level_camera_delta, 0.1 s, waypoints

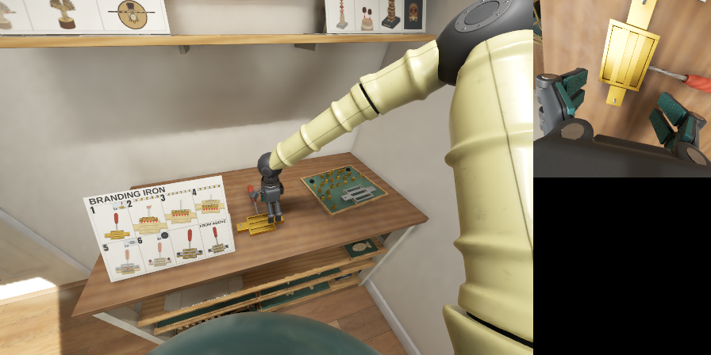R 15 579 486, 1 100 1, -26 0 97, 106. Base. Camera 664, 0 64 77, 100 0 0

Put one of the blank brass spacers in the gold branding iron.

R495507498500499501500
